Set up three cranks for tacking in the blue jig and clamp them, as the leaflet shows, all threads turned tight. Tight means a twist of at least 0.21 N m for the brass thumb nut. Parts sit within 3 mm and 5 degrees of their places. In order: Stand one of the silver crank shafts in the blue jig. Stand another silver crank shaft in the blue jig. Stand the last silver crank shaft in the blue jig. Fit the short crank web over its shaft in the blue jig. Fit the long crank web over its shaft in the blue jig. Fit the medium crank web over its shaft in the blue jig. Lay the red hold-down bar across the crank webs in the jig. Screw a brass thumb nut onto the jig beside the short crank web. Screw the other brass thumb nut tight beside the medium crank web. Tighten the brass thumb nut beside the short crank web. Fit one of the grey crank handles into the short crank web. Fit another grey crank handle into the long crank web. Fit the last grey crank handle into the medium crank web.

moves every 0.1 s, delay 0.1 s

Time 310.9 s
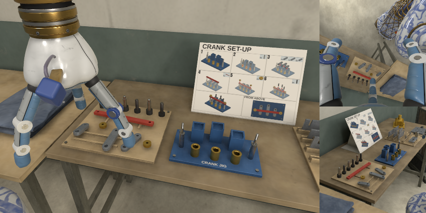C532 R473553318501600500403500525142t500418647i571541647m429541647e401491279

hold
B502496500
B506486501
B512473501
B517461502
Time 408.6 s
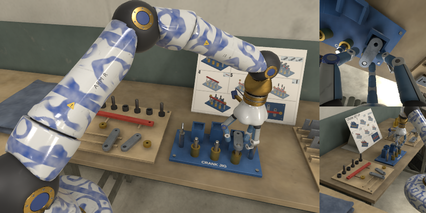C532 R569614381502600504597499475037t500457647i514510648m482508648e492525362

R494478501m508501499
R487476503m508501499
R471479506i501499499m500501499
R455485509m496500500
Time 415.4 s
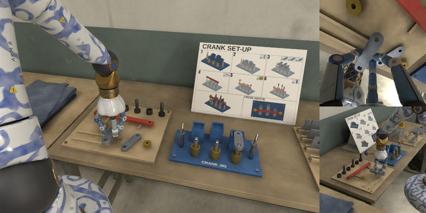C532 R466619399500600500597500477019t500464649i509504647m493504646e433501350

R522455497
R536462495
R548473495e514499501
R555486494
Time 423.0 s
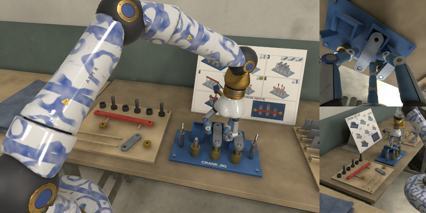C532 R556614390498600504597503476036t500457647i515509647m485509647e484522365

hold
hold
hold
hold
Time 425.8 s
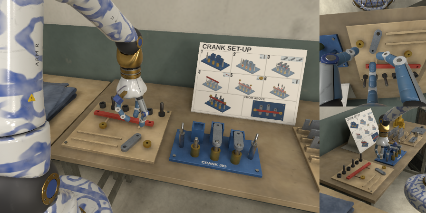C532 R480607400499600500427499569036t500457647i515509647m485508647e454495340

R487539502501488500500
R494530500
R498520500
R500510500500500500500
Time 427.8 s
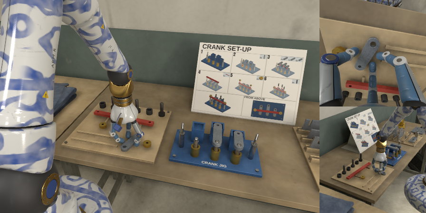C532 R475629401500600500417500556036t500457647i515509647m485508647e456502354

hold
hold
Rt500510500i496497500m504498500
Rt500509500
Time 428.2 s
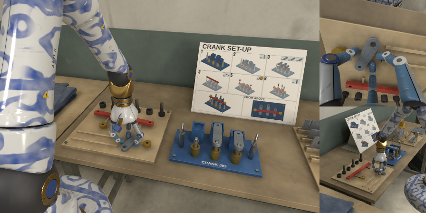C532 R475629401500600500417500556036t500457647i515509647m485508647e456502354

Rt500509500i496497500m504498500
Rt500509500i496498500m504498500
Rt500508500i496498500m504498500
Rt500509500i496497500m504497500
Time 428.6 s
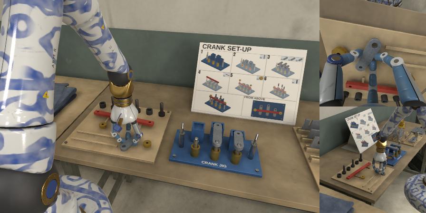C532 R475629401500600500417500556024t500466648i511507647m489507647e456502354

Rt500511499m503496500
Rt500513497i496494499m503495499
Rt500516495i495492497m504493498
Rt500516495i494490496m506490496
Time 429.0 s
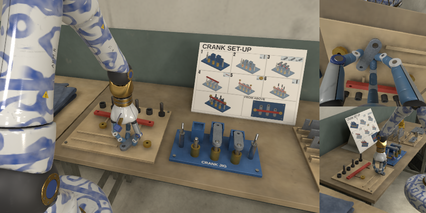C532 R475629401500600500417500556021t500468649i509507649m490507649e456502354

Rt500516494i495488495m506489495
hold
hold
hold
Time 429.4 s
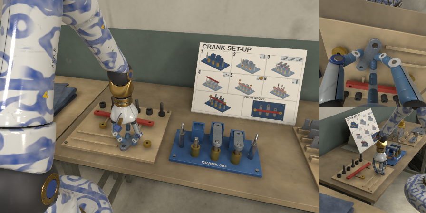C532 R475629401500600500417500556020t500468648i509507649m491507648e456502354

R500491500
R500482500
R500476500
R500474500
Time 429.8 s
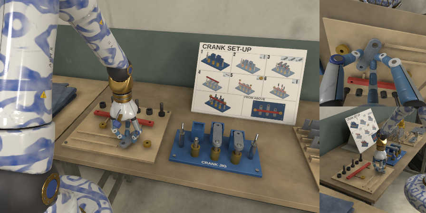C532 R475624401500600500417500556020t500468648i509506649m491507648e455501351

R501474500
R502471499
R507462499
R514453498500498500500
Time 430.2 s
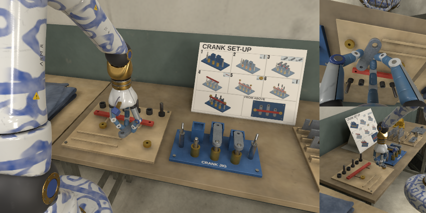C532 R476612401500600500417500556020t500468648i509506649m491507648e454496344

R528456496500495500500
R541464494500492500500
R551478492500490501500
R556489491500489501500
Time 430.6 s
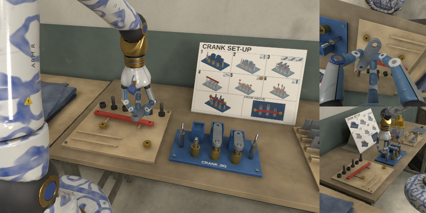C532 R489595399500600501413499549020t500468648i509506649m491507648e456493335

R558497491499488500500e518508515
R558501491500487499500
R557506491500488499500
R555513491500490500500
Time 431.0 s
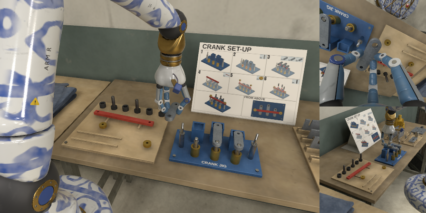C532 R514594396499600500405499532020t500468648i509506649m491507648e464496340

R545524493500492500500
R532532495500494499500
R517529497
R506521499
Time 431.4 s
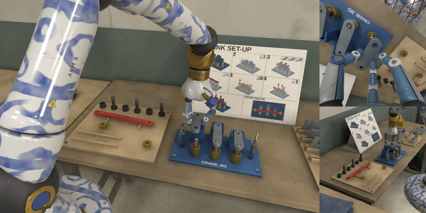C532 R532605394498600499402498522020t500468648i509506649m491506648e476503348

R500511500
hold
hold
hold
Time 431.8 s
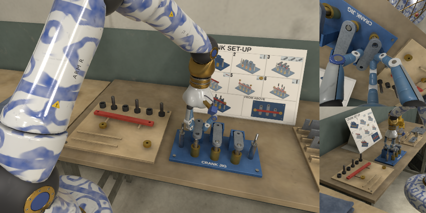C532 R532609393499600500402499522020t500468648i509506649m491507648e478505349

hold
hold
hold
hold
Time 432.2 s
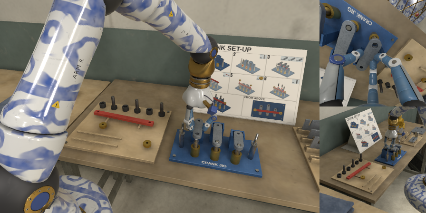C532 R532609394499600500402499522020t500468648i509506649m491507648e478505349

hold
hold
hold
hold
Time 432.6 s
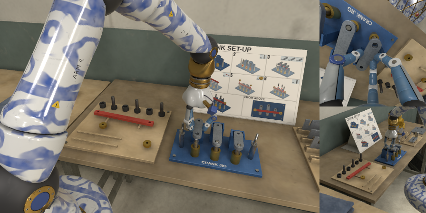C532 R532609394499600500402499522020t500468648i509506649m491507648e478505349

hold
R500500500
R500501501501501499500
R499502501
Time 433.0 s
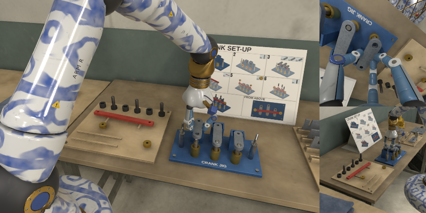C532 R532609394499600500402499522020t500468648i509506649m491507648e478505349

R499502500501501498500
R500503500
R500503500
R500504500
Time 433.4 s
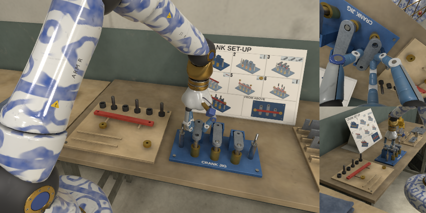C532 R532611394501600501403501523020t500468648i509506649m491507648e477505349

R500504500
R499504500
R499504500
R500504500
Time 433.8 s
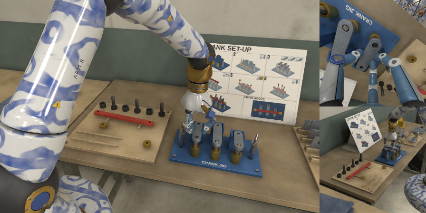C532 R532613394501600501403501523020t500468648i509506649m491506648e478506350

R500505500
hold
R500499500
hold
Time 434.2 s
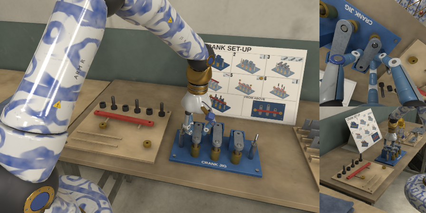C532 R532614394501600501403501523020t500468648i509506648m491506648e478506351

hold
hold
hold
hold
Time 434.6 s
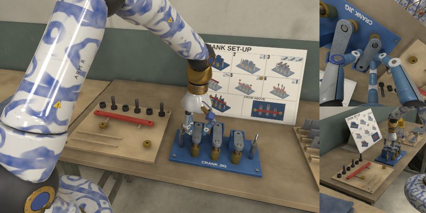C532 R532614394501600501403501523020t500468648i509506649m491506648e478506351

hold
hold
hold
hold
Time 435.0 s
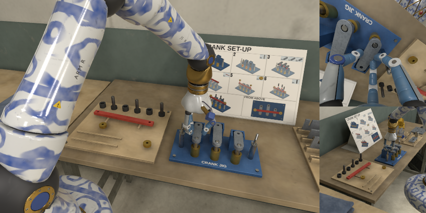C532 R532614394501600501403501523020t500468648i509506649m491506648e478506351

R499499500t500491500i504503500m496503500
Ri504502500m496502500
Rt500492499i504502500m496502500
Rt500491499i504502500m496502500
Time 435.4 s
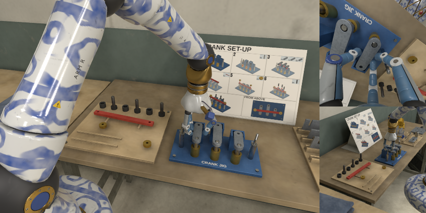C532 R532613394501600501403501523029t500460648i512508648m489508648e478506350

R500501500t500494499i502501499m498501499
Rt500498499m498500499
Rt500502499
Rt500502500
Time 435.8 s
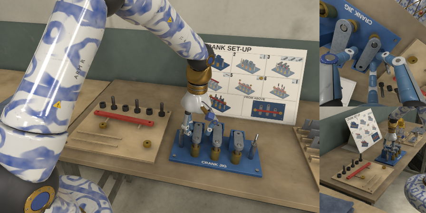C532 R532614394501600501403501523036t500455647i514509647m486509647e478506350

Ri501500499
Rt500501500
hold
hold
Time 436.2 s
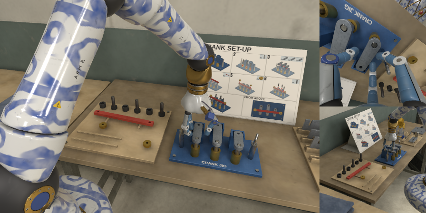C532 R532614394501600501403501523036t500457647i515509647m486509647e478506350

hold
hold
hold
hold
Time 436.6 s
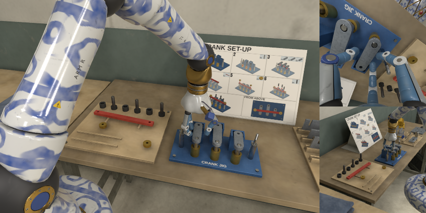C532 R532614394501600501403501523036t500457647i515509646m486509647e478506350

hold
hold
R500490500
R500480500
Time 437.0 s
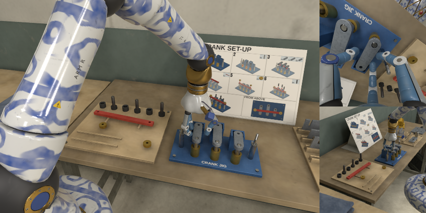C532 R532613394501600501403501523036t500457647i515509646m486509647e478506350

R500475499
R497474502500501500500
R484473512500506500500
R469473522500514500500
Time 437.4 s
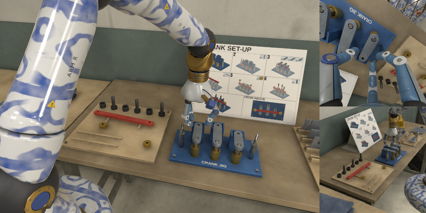C532 R531603395502600501403501525036t500457647i515509646m485509647e475503347

R457481530500523501500
R451491534500532501500
R449497537500538501500
R448499537500542501500
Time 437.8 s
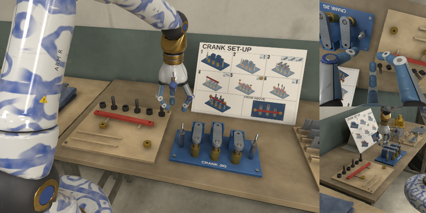C532 R512596407502600501420501560036t500457647i515509646m485509647e466500348

R449499536500545501500
R449500536500546501500e473508519
R449503536500545501500
R450508536500542501500
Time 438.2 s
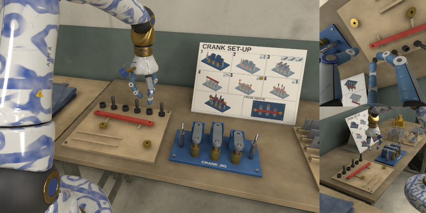C532 R489596422501600500473500596036t500457647i515509646m485509647e454502354

R455521532500538501500
R462535527500532501500
R474544518501522501500
R486546510501512500500
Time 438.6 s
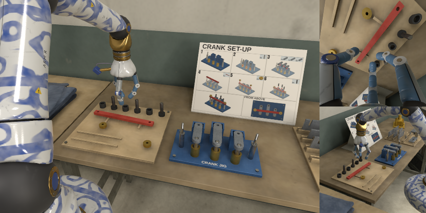C532 R470607435500600499524501597036t500457646i515509646m485509647e444510364

R495537503
R499524501
R500511499
hold
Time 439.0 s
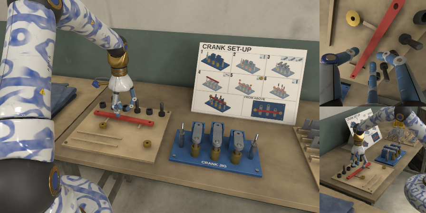C532 R467621436500600500531500595036t500457646i515509646m485509647e442516371

hold
hold
R501500500
hold
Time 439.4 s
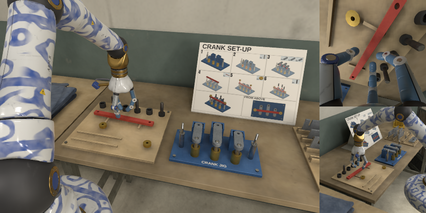C532 R467621436500600500530500595036t500457646i515509646m485509647e442516371

hold
hold
hold
hold
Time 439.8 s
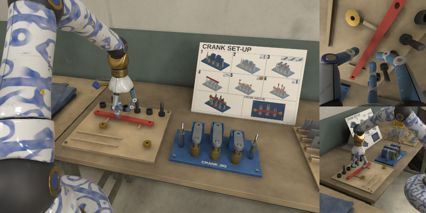C532 R468621436500600500530500595036t500457646i515509646m485509647e442516371

hold
R501507500
R503514500500501500500
R503515500
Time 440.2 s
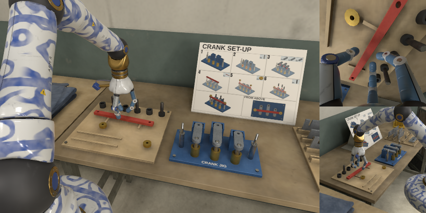C532 R468623436500600500530500595036t500457646i515509646m485509647e442517371

R501511499
R500506499
R500502500
hold
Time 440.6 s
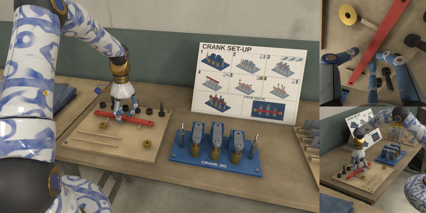C532 R468627436500600500531500595036t500457646i515509646m485509647e443519373

hold
Rt500507501i496497500m504497500
Rt500504502
Rt500505502i496498500m504498500
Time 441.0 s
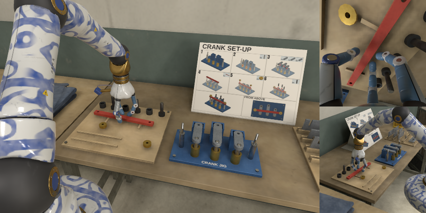C532 R468627436500600500531500595031t500460647i514508647m487507647e443519373

Rt500506501i496498500m505497499
Rt500508501i496498500
Rt500509500i496498500
Rt500509500
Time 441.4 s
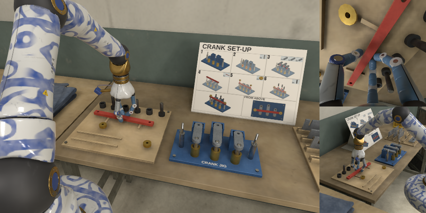C532 R468627436500600500531500595018t500468649i509505647m492504646e443519373

R500500500t500511499
Rt500511498
Rt500513496i499498499m501499500
Rt500515495i498496499m502497500
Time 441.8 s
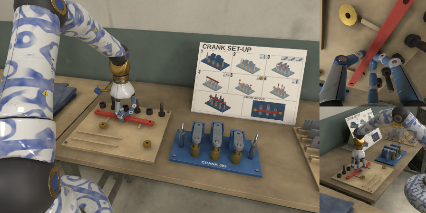C532 R468627436500600500531500595014t500474649i507506647m492506647e443519373

Rt500517493i498494498m502494500
Rt500517493i497491497m502492499
Ri496489496m502490497
hold
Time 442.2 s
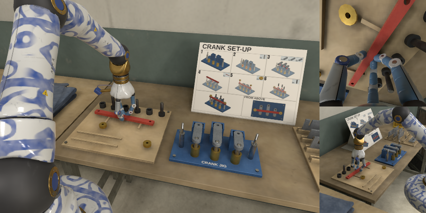C532 R468627436500600500531500595013t500476649i507507647m493507648e443519373

hold
hold
hold
hold
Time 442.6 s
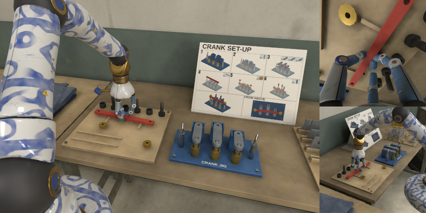C532 R468627436500600500531500595013t500476649i507506647m493506648e443519373

hold
hold
hold
R500488500e496495496
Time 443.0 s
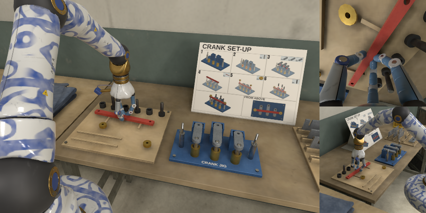C532 R468627436500600500531500595013t500476649i507506647m493506648e443519373

R501474499e496490491
R504461498e499484485
R509452495e502481482
R516451491
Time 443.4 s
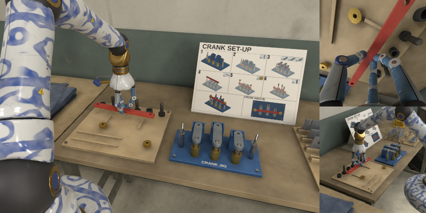C532 R469615435500600500531500595013t500476649i507506647m493506648e442515370

R523457487500499500500
R531468482
R537478478
R541487476500499500500
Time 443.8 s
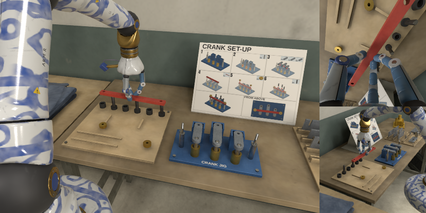C532 R481599429500600501530499595013t500476649i507506647m493506648e446507362

R543495475499498500500
R543499474499498500500
R543499474
R543498474500499500500
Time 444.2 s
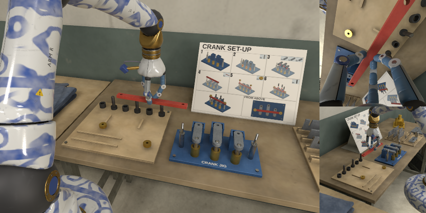C532 R500598419500600500528500596013t500476649i507506647m493506648e454505358

R543499474500498500500
R543499475500498500500
R543499475e519505500
R543499475500499500500e520506501
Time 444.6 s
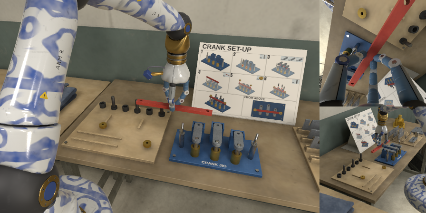C532 R519598409499600501526500597013t500476649i507506647m493506648e463505356

R543499475500498500500
R544499474
R543500474499499499500
R540501476499499499500
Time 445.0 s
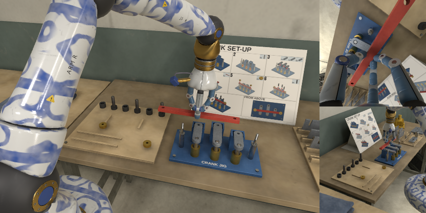C532 R538598398499600500524500597013t500476649i507506647m493506648e473508356

R535503479500499500500
R525506485
R514508492
R505506497
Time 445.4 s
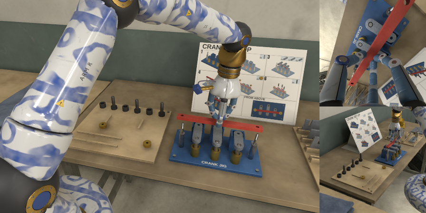C532 R552601391498600500523500597013t500476649i507506647m493506648e483512356

hold
R499498500
hold
hold
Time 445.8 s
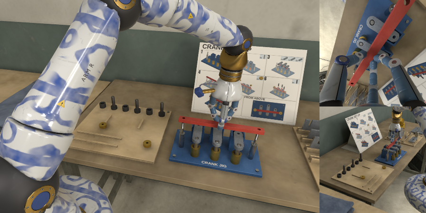C532 R552602391499600500523500597013t500476649i507506648m493506648e484513356

hold
hold
hold
hold
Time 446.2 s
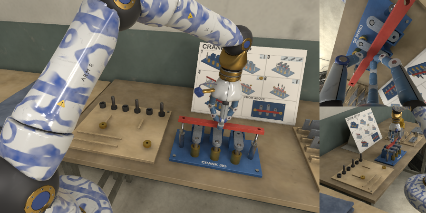C532 R552602391499600500523500597013t500476649i507506648m493506648e484513356

hold
hold
hold
hold
